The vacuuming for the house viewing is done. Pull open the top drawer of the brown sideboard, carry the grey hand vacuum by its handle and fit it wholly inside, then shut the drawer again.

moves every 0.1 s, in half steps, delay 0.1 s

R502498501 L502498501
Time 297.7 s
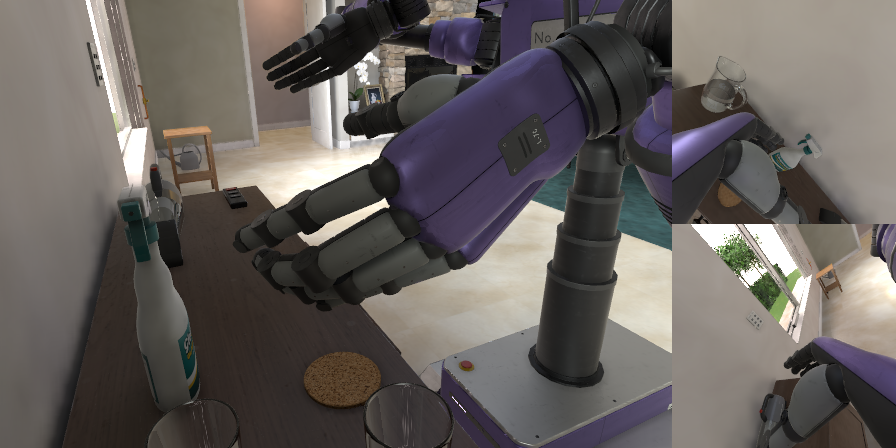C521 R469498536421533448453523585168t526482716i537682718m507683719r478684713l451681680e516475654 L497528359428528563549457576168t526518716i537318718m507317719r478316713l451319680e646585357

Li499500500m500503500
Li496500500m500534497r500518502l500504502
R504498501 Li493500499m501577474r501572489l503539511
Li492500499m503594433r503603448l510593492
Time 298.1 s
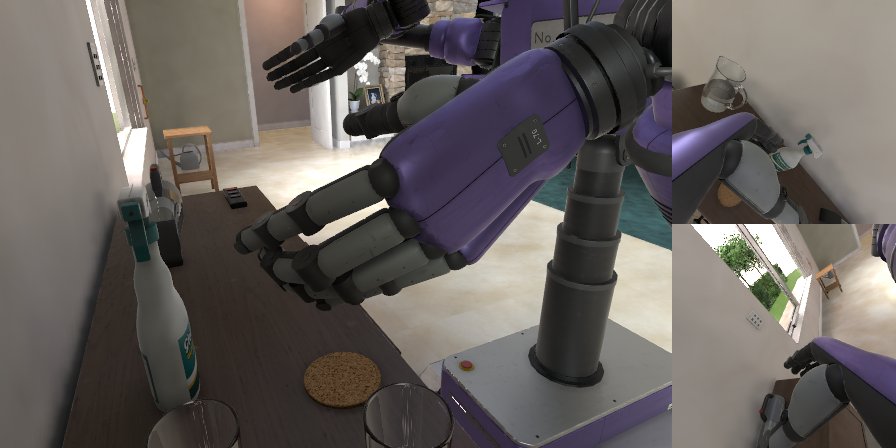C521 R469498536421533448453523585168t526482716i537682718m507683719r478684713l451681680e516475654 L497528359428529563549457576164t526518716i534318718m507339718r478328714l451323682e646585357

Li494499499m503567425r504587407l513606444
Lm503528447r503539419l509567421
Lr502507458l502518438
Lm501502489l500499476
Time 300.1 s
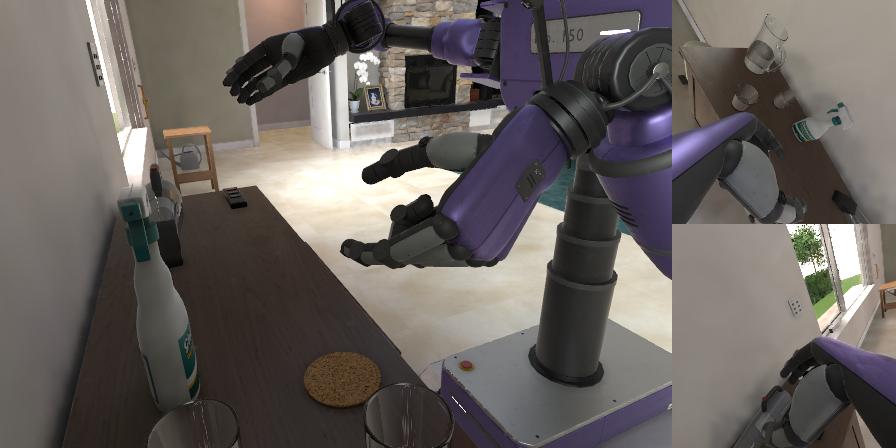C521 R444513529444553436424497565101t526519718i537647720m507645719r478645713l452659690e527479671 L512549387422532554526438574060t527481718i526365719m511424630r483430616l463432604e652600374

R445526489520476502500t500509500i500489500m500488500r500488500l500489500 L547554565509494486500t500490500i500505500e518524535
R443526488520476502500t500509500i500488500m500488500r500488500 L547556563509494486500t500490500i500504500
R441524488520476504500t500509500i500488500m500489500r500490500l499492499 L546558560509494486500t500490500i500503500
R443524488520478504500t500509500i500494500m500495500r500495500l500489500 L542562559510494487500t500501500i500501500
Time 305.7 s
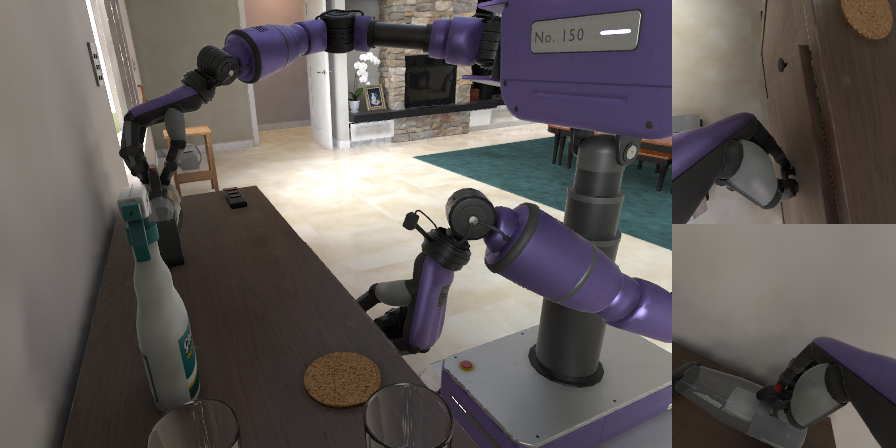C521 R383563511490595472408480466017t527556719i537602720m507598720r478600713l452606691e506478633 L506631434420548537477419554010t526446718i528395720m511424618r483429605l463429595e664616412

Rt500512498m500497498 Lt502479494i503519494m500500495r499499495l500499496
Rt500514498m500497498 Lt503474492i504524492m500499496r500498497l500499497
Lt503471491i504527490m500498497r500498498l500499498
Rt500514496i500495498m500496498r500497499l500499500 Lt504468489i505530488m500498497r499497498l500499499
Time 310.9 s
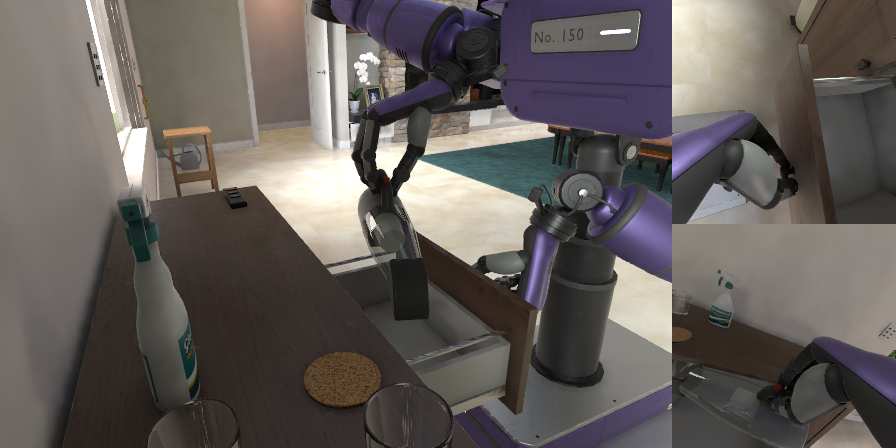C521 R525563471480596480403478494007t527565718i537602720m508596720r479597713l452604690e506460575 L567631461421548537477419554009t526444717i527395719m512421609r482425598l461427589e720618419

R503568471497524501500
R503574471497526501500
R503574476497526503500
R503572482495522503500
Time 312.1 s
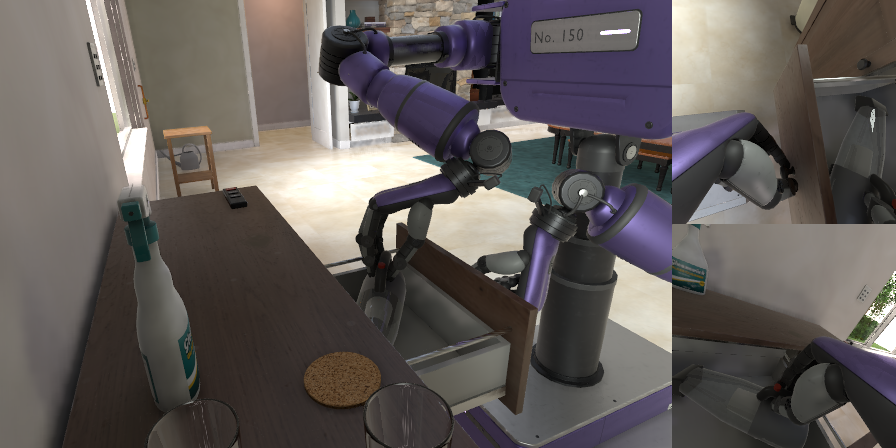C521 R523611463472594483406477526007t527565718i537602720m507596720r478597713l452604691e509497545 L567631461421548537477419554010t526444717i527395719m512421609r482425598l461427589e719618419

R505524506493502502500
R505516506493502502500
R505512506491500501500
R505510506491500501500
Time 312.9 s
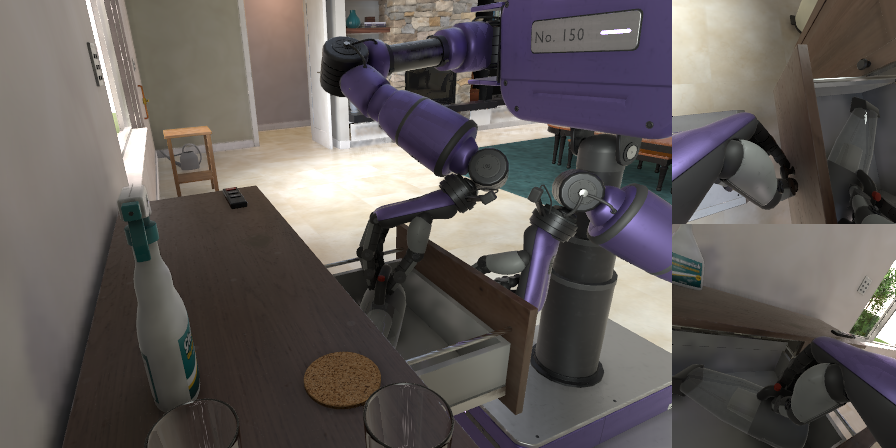C521 R524619464471593478407477528007t527566718i537602720m507596720r478597713l452604691e509503545 L567631461421548537477419554009t526444717i527395719m512421609r482425598l461427589e719618419

R504514501499500504500t500518494i499488496m500496498r500498499
R504512501t499500500i500499500m500499500r500499500l500499500
R504510501t500498500i500501500m500501500r500501500l500501500
R504508501t500496500i500502499m500502500r500503500l500503500
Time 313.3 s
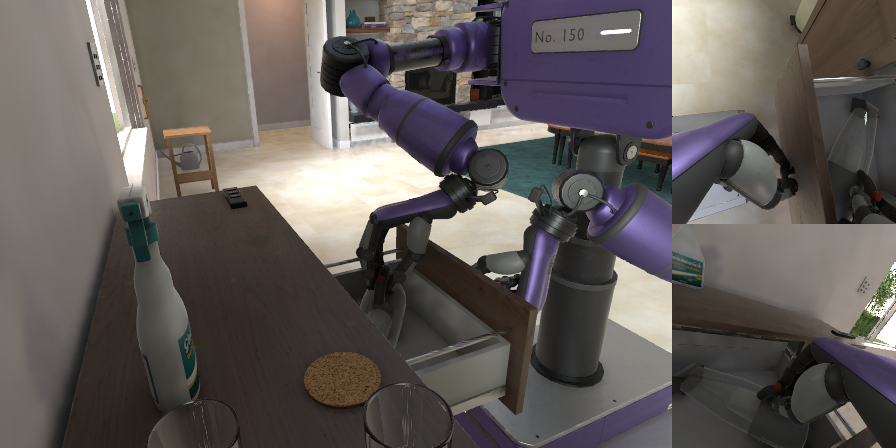C521 R523619464471593479406477527008t527566718i537604721m507597720r478597714l452604691e509503545 L567631461420548537477419554010t526444717i527395719m512421609r482425598l461427589e719618419

Rt499495500i500502499m500503499r500504500l500504500
R504504499t499489501i500505499m500509500r501506499l501505500
Rt499479501i500514499m500512499r500516499l501514500
R504502501t498475500i500515499m500518499r500512499l500514500
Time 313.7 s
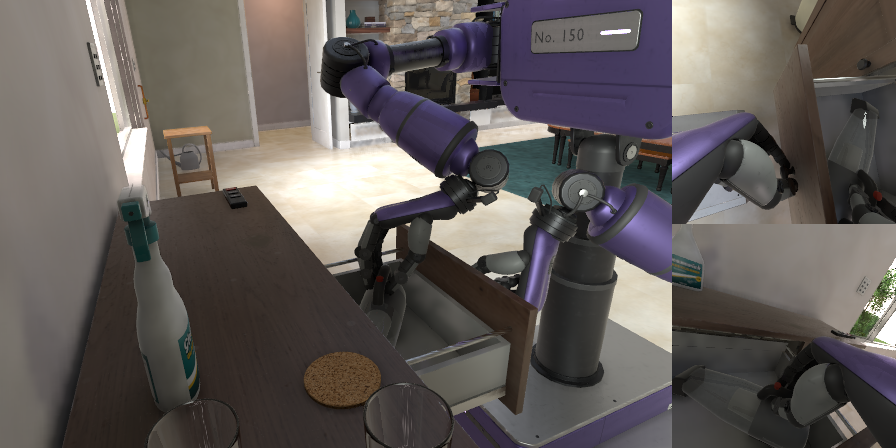C521 R523619463470593478407477528019t527562717i537610720m507604720r479603713l452609691e510504545 L567631461421548537477419554009t526444717i527395719m512421609r482425598l461427589e719618419

R503500503t499487500i500507500m500511500r499511500l500509500
R503496503t500499500i500497500m500505500
Rt500505500m500499500r500503500
R502494501
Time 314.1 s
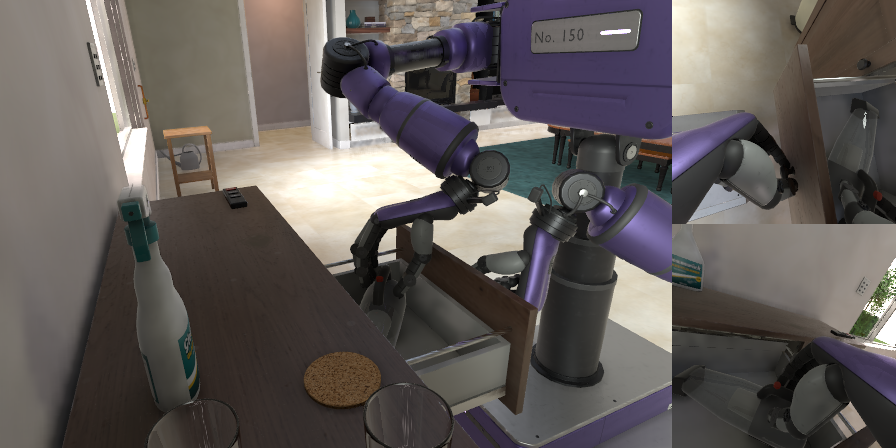C521 R524619463470593478407476528047t526545718i537618719m507617719r478617713l452621691e510504544 L567631461421548537477419554009t526444717i527395719m512421609r482425598l461427589e719618419

R502476501t500502500
R502456501
R504436501
R502422501
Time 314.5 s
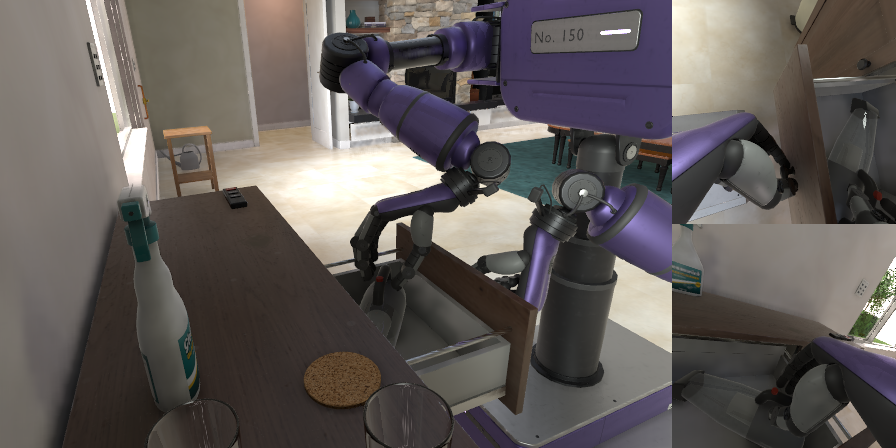C521 R524613463470593478407476528042t526548718i537616719m507616719r478617713l452621691e509501545 L567631461421548537477419554009t526444717i527395719m512421609r482425598l461427589e719618419

R502410501
R498404499
R488404498
R476408497
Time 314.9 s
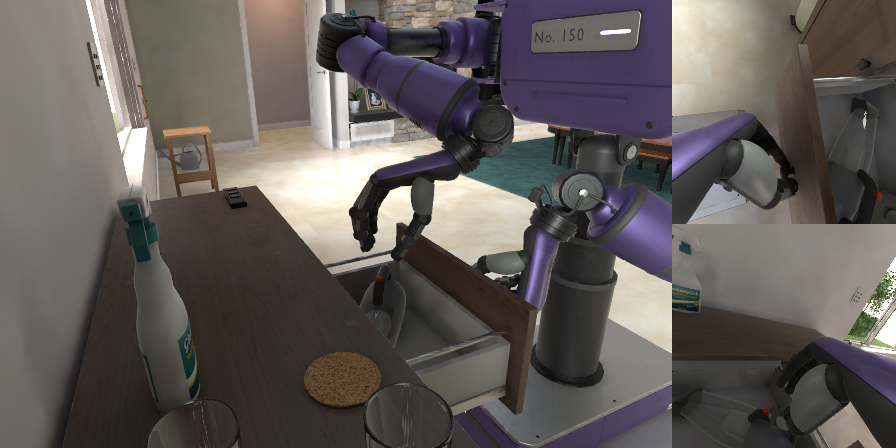C521 R523594464470593478407477528042t526548718i537616719m507616719r478617713l452621691e508489548 L567631461420548537477419554009t526444717i527395719m512421609r482425598l461427589e720618419

R464420495e499416537 Lt506468490
R455432496e501416536
R459450496500500500500e500444534
R470468497
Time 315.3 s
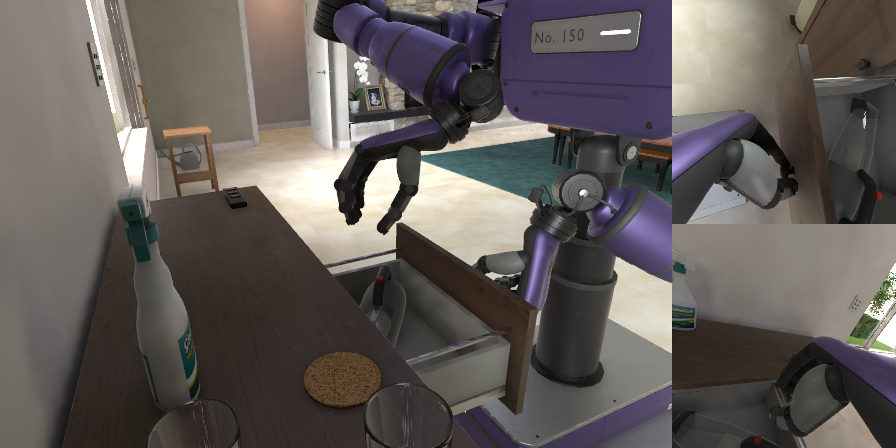C521 R515578462470593478407477528042t526548718i537616719m507616719r478617713l452621691e508472555 L567631461420548537477419554009t526444717i527395719m512421609r482425598l461427589e719618419

R485486500
R496494499
hold
hold
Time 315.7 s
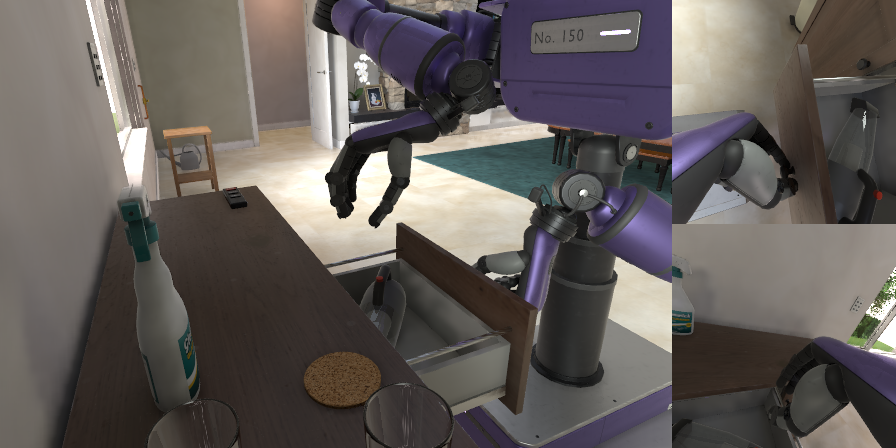C521 R511575462471593478407477528042t526548718i537616719m507616719r478617713l452621691e508467558 L567631461421548537477419554009t526444717i527395719m512421609r482425598l461427589e719618419

L490498497
L475498492
L455498484e442510497
L440498477e427510492
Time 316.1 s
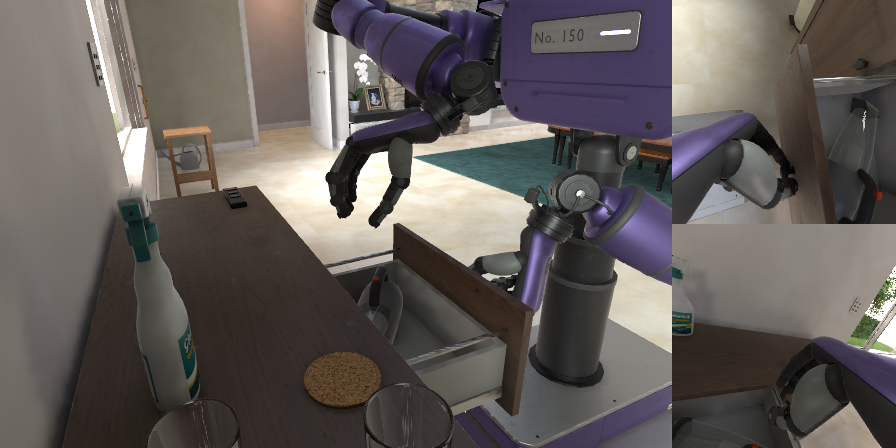C521 R511575462470593478407477528042t526548718i537616719m507616719r478617713l452621691e508467558 L564631459421548537477419554009t526444717i527395719m512421609r482425598l461427589e717618419

L422498469e413510492
L411498464e402510492
L401498461e396506491
L402498459t505471490i505529489r500499499e397502489
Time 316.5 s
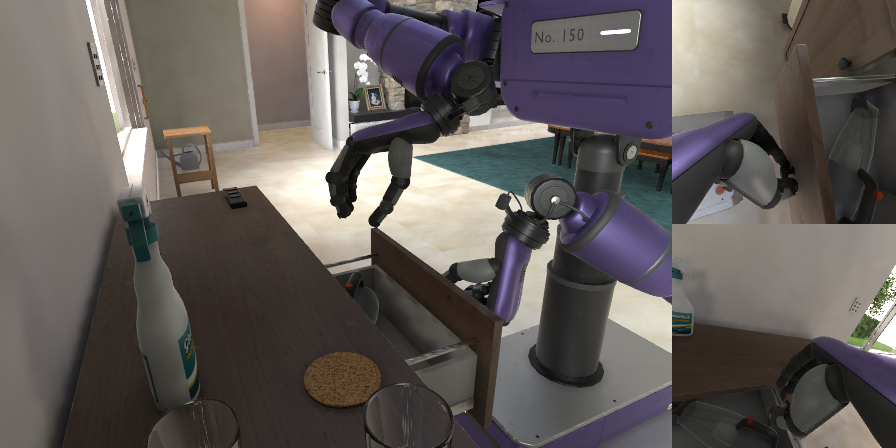C521 R511575462470593478407477528042t526548718i537616719m507616719r478617713l452621691e508467558 L550631453421548538477419554009t526444717i527395719m512421609r482425598l461427589e703620417

L402498459t505470490i505530489e399498487
L402498459t506468489i506532488e400496490
L402498459t505471490i505529489e402490490
L404498459t505470490i505530489e407486490
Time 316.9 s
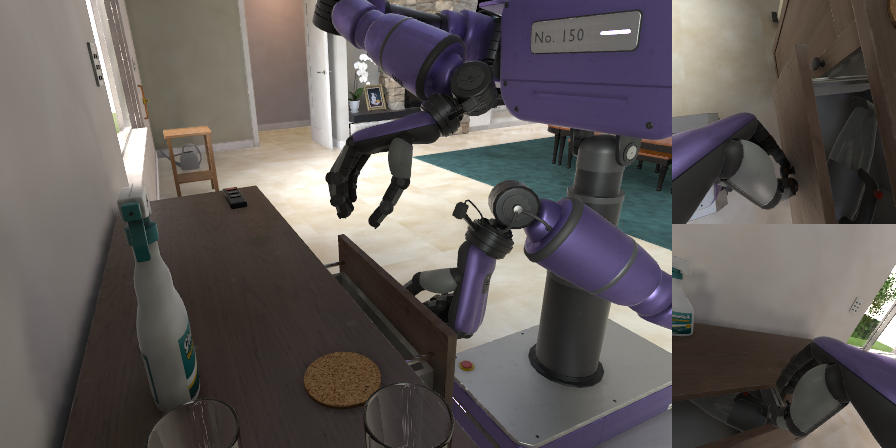C521 R511575462470593478407476528042t526548718i537616719m507616719r478617713l452621691e508467558 L529631445421548538477419554009t526444717i527395719m512421609r482425598l461427589e684620414

L409496461t505468489i505532488e413484490
L418498466e421484490
L434498471e435486492
L450496478t503476493i503524492e449488495
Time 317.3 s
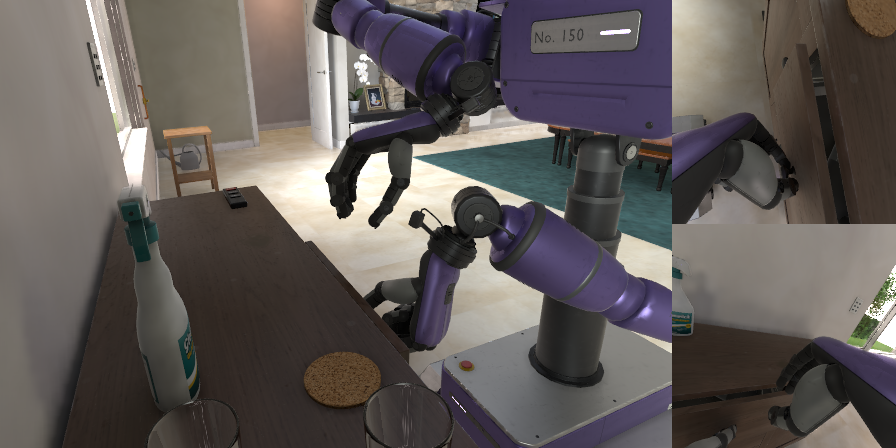C521 R511576462470593478407477528042t526548718i537616719m507616719r478617713l452621691e508467558 L509631436421548538477419554010t527444717i528395719m512421609r482425598l461427589e667617412

L469496486t501492498i501508498
L480498490t500501500i500499500l500500501
L487498494t500502500i500498500l500500501
L489498495t500503500i500497500l501500500
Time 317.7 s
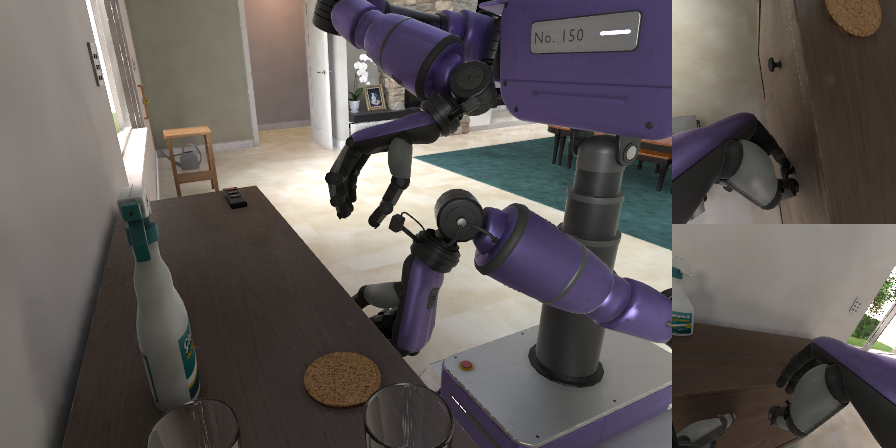C521 R511575462470593478407477528042t526548718i537616719m507616719r478617713l452621691e508467558 L500631432421548538477419554012t527446718i528394720m512421609r482424598l461427589e659615410

L489498495t500504500i499496500l501500500
L489498495t500510500i499488500m500502509r500504505l502503506
Lt500511500i498486500m500502507r500502505l501501506
L494498494t501511500i499485500m499502513r500503511l501502506
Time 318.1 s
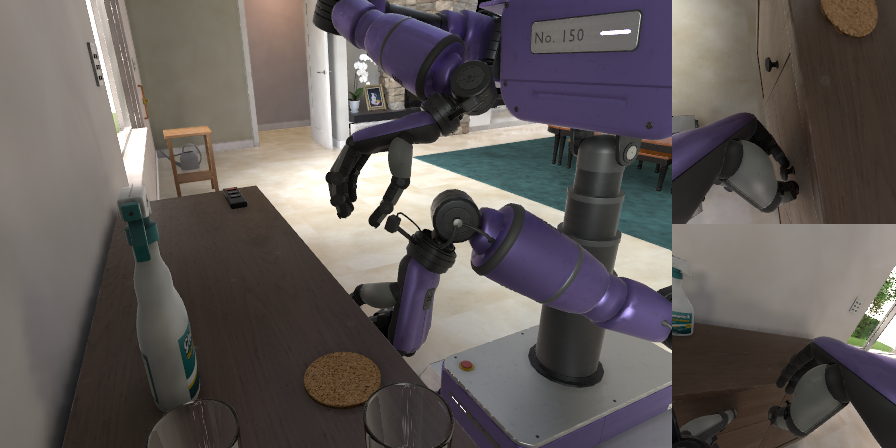C521 R511575462470593478407477528042t526548718i537616719m507616719r478617713l452621691e508467558 L498631432421548538477419554019t525452717i527389719m512423614r482427601l461429592e658615411

Lt502507500i499489500m499500508r500502507l502504506
Lt503505501i500492501m499499507r500501504l502504506
L497498497t503507501i500491501m500500504r500500504l500499505
L511498499t504507501i501491501m500500504r500500504l500499505
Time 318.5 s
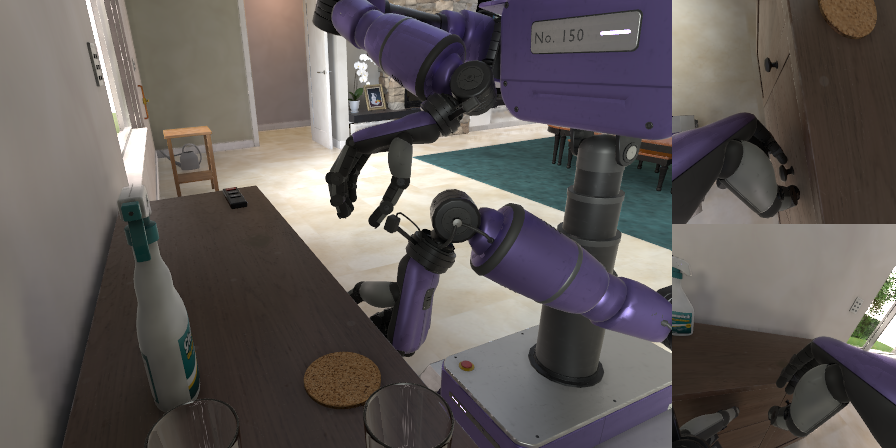C521 R511575462470593478407477528042t526548718i537616719m507616719r478617713l452621691e508467558 L498631432421548538477419554032t524459717i526377719m511424624r483429609l463433600e657615411

L527494502t504507501m500500504l501500503
L553488504t503503500i500499500m500500504r500500504l501501502e530506491
L572480504t500498500i500504500r500501503e544508487
L579478502t499496500i500505500e550508488
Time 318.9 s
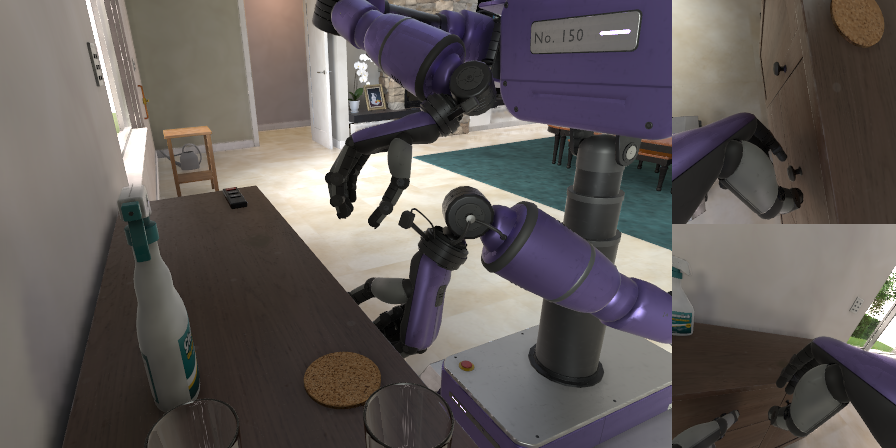C521 R511576462470593478407477528042t526548718i537616719m507616719r478617713l452621691e508467558 L504630432420548537477419554042t528466718i527370719m511424628r483429613l463432604e662616411

L576478499t498496500e545508489
L561482498e532504491
L542488499e517502493
L521492500
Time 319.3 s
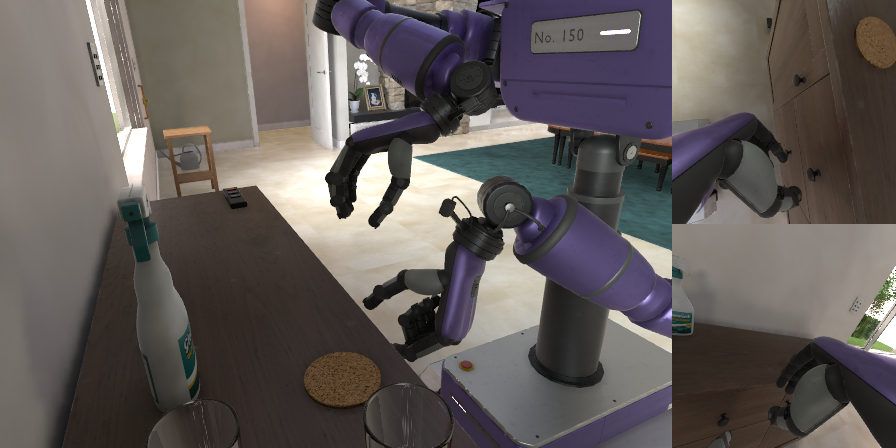C521 R511575462470593478407477528042t526548718i537616719m507616719r478617713l452621691e508467558 L520625432420547537477419554036t526461718i527374719m511424630r483430616l462432604e674618409

hold
hold
hold
hold
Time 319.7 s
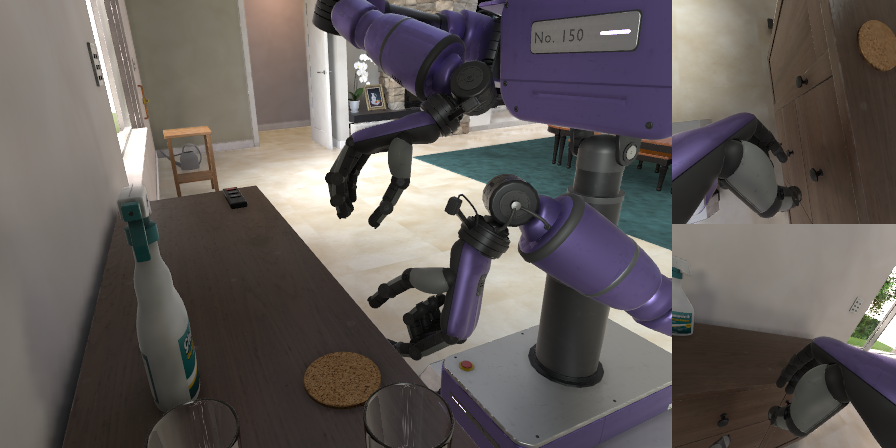C521 R511575462470593478407477528042t526548718i537616719m507616719r478617713l452621691e508467558 L522624432420548537477419554036t526461718i527374719m511424630r483430616l462432604e676618408

hold
hold
hold
hold
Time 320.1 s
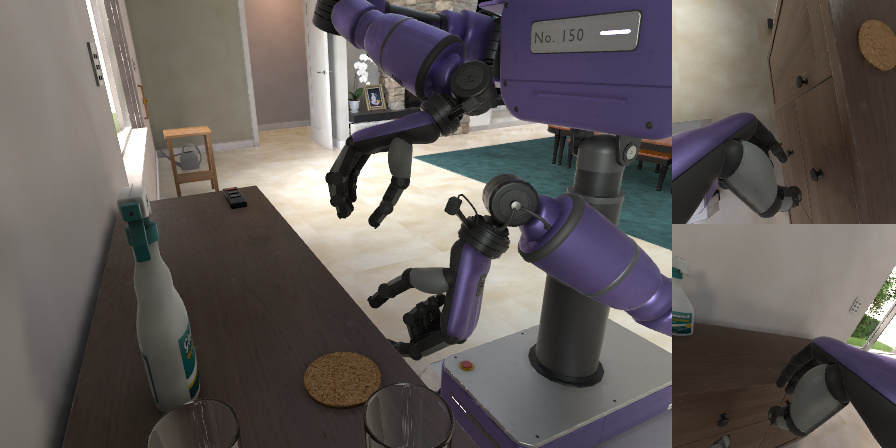C521 R511575462470593478407477528042t526548718i537616719m507616719r478617713l452621691e508467558 L522624432420548537477419554036t526461718i527374719m511424630r483430616l462432604e676618408

hold
hold
hold
hold
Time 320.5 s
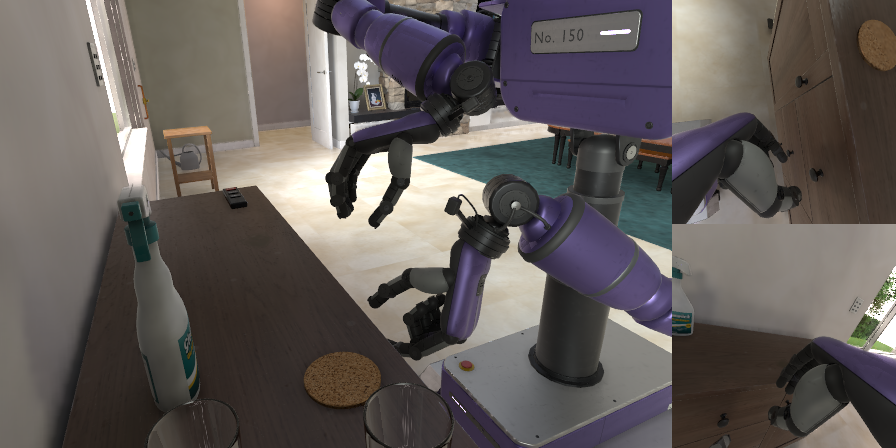C521 R511575462470593478407477528042t526548718i537616719m507616719r478617713l452621691e508467558 L522624432420548537477419554036t526461718i527374719m511424630r483430616l462432604e676618408

hold
hold
hold
hold
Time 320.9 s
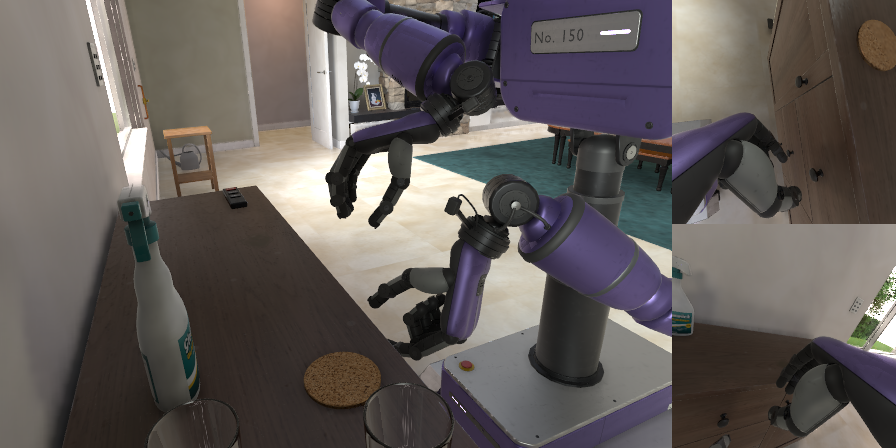C521 R511575462470593478407477528042t526548718i537616719m507616719r478617713l452621691e508467558 L522624432420548537477419554036t526461718i527374719m511424630r483430616l462432604e676618408

done
